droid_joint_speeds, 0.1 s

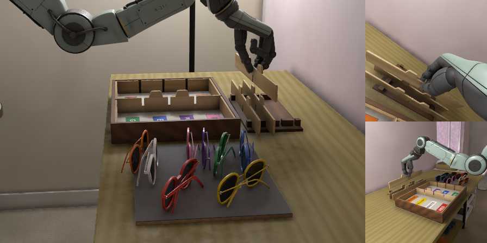R joints 4 39 77 0 -74 0, 829 -26 137, 8 0 -100, 99 -6 8, 1, tips 19 45 149, 31 64 151, 8 66 150, -14 51 68. Torso joints 601. Base. Camera 426 -1301 467, 15 93 -35, 99 -16 0

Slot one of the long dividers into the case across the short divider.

[0.00, -0.52, 0.95, 0.07, -0.42, -0.01, 1.00, 0.000, 0.000, 0.000, 0.000, 0.000, 0.000, 0.000, 0.000, 0.000, 0.000, 0.000, 0.000, 0.000, 0.000, 0.000, 0.00]
